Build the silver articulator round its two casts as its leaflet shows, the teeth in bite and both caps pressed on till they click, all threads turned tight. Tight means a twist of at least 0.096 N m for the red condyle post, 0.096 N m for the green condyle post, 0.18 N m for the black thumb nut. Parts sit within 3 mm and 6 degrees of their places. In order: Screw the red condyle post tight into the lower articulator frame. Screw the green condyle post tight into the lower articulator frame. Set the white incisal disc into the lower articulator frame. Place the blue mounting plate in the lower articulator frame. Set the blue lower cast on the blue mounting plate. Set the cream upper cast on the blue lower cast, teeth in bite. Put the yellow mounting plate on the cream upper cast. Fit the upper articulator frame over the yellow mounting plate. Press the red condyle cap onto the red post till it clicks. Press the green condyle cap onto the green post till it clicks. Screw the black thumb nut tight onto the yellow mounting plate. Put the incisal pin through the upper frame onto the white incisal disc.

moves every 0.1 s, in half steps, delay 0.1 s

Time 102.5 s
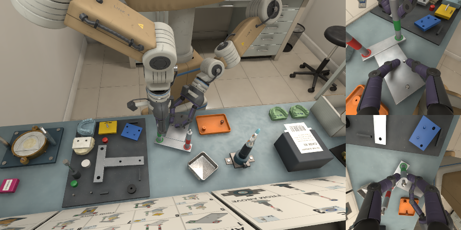C550 R493637347500600500477499597012t500486647i500515648e452533338 L506653365447566447429500571011t500514646i500486647e580580436

Rt500530481i500456469
R500496503500506500500i500458470
R500496503500544500500i500458470e497500500
R500496503500588500500
R500496503499610499500i500458471
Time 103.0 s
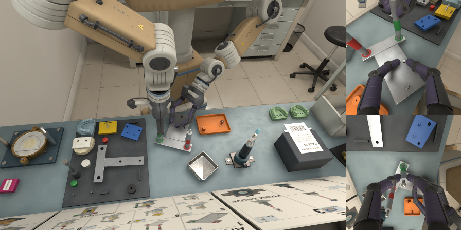C550 R493637347500600501498499600008t500488645i500513646e452533338 L506653365447566447429500571011t500514646i500486647e580580436

R500496503499614499500
R500496503500614500500
R500496503500616500500e493514504 Lt500507502
R500496503500614500500
R501496501500614500500 Li500500499
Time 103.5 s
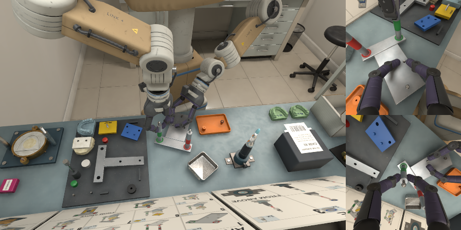C550 R492637347500600500584500554008t500488645i500513646e448538339 L506653365447566447429500571011t500514646i500486647e580580436

R503496503500616500500
R503496503500616500500
R503496503500614500500e494514506 Li500500501
R503496503500614500500
R503496503500614500500 Li500501501
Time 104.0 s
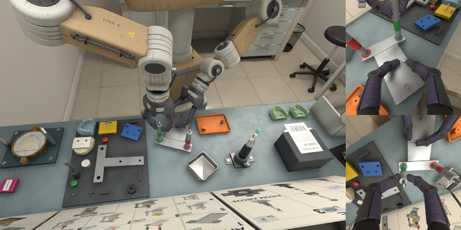C550 R492637347500600500590500456008t500488645i500513646e446543341 L505653365447567447429500571012t500514645i500485646e580580436

R501496501500610500500t500523488i500466480 Lt500507503
R503496503500570500500t500508497i500487495
Rt500499500i500501500
R508496506499504499500t500497500i500503500
R507496504t500495500i500505500
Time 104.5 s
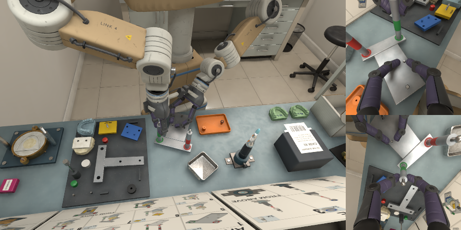C550 R492637347500600500547500412012t500485646i500514647e444546342 L506653365447567447429500571011t500514646i500486647e580580436

Rt500494500i500506500
Rt500494500
Rt500498500i500503500
R499498501500492500500
R500498503500456500500e506488494
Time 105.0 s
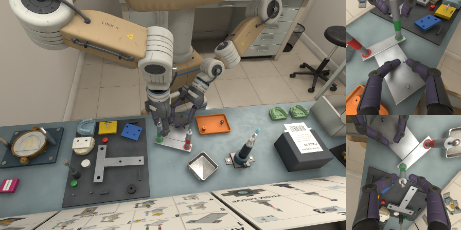C550 R493637347500600500548499412025t500479646i500520647e444546342 L506653365447566447429500571011t500514646i500486647e580580435

R500498503500422500500t500505500i500495500 Lt500506503
R499496501500436500500
Rt500505500i500495500
R499498501500496500500t500505500i500495500
Rt500501500i500495500
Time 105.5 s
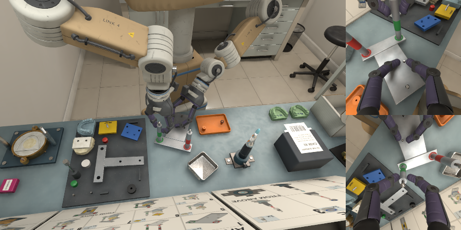C550 R493637347500600500578500437015t500484646i500515647e445544341 L506653365447566447429500571011t500514646i500486647e580580435

Rt500499500i500495500
Rt500507497i500491496
Rt500520491i500475487 Lt500507502
Rt500530483i500463475
Rt500531482i500460472
R499496501500508500500t500531482i500460472
R500496500500544500500
R500496500500578500500
